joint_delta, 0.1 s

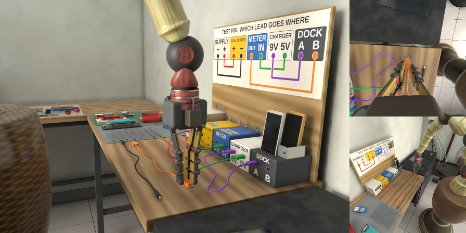R joints 56 22 33 101 1 23 63, 318 -416 57, 1 -1 -100, -87 49 -2, 16. Torso joints 266. Base. Camera -234 -738 328, 83 53 -20, 54 -84 0

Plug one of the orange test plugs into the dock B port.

R492509475468492555340484 B500500500
